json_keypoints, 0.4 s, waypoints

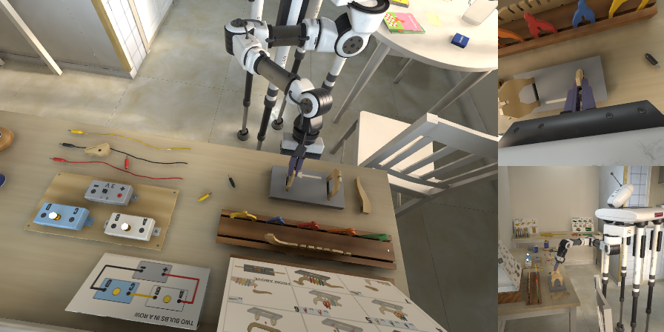R 555 -325 825, 33 -18 -92, -49 -87 -1, 5. Base. Camera 774 -615 1432, -41 25 -88, 38 92 8
{"arm": {"points": [514.9, -303.1, 935.8, 561.3, -314.2, 824.9, 548.7, -336.2, 824.7]}, "base": [0.0, 0.0, 0.000]}

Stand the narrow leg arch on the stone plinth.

{"arm": {"points": [516.0, -303.1, 935.1, 565.1, -307.6, 823.9, 545.1, -342.8, 823.8]}, "base": [0.0, -0.1, 0.000]}
